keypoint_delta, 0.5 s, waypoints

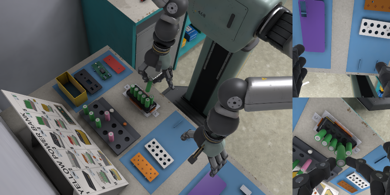R 68 823 579, -14 98 -14, 99 14 -3, 13, tips 0 -17 145, 23 77 145, 0 14 146, -23 83 144. L 222 811 294, 0 100 0, -69 0 72, 123, tips 0 71 145, 23 -69 147, 0 -69 147, -23 -69 147. Base. Camera 968, 5 85 52, 100 -6 0

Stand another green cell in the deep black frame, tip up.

R502547499511501501486498502t500511496i500500500m500484493r500505496 L499501499503500496497500503t500500500m500500500 B500500500
